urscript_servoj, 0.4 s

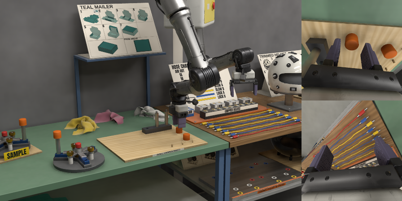R joints -3 -2 -139 106 3 -110 35, -253 0 222, -4 -4 -100, 96 26 -5, 94. L joints -28 11 -51 100 -16 -75 -85, 48 27 56, -1 0 -100, -64 77 0, 47. Torso joints 604. Base. Camera -420 1914 672, 30 -92 -25, -95 -30 -2
servoj([-0.0606, -0.0378, -2.4319, 1.8550, 0.0534, -1.9190, 0.6176]) # right
rq_move(0) # right
servoj([-0.4954, 0.1925, -0.8964, 1.7499, -0.2753, -1.3024, -1.4911]) # left
rq_move(127) # left
set_torso([0.604])
set_base([0.000, 0.000, 0.0000])

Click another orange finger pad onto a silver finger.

servoj([-0.4729, 0.1856, -0.8941, 1.6602, -0.2676, -1.2255, -1.4749]) # left
set_base([0.000, 0.000, 0.0001])
